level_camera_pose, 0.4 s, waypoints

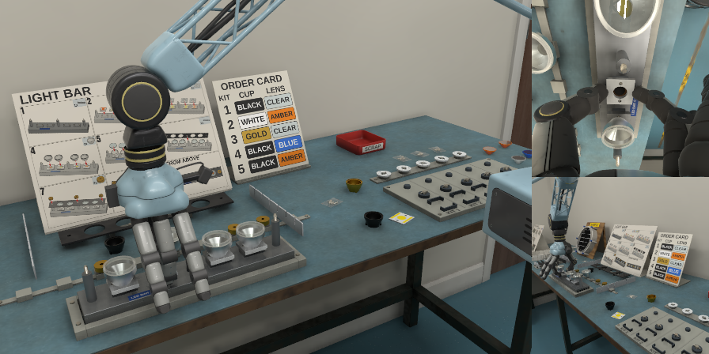R -188 453 719, 1 100 -3, 46 -3 -89, 34, tips 0 -30 175, 30 116 164, 0 27 177, -30 116 164. Base. Camera 1308, -2 39 92, 100 4 0
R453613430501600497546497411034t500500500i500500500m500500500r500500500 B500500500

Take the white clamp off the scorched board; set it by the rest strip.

R453611430501600497546497411019t500518495i500487508m500472489r500487509
